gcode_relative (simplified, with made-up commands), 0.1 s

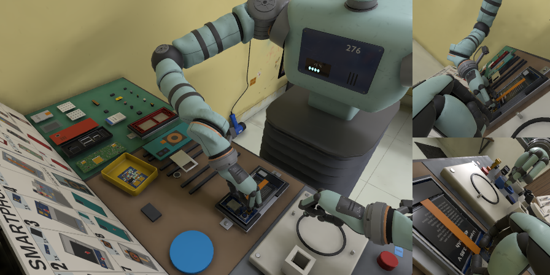R 465 3 15, 0 6 -100, 3 100 6, 7, tips 14 26 90, 15 54 92, 5 36 60. L 439 135 80, 2 -44 -90, -15 89 -44, 0, tips 18 -37 67, 15 -40 104, 5 -37 62. Base. Camera 804 197 537, -56 -52 -64, -69 73 1

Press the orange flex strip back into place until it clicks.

T1 G91 G1 X0.0 Y0.0 Z0.0 A0.0 B0.0 C0.0 S6.5
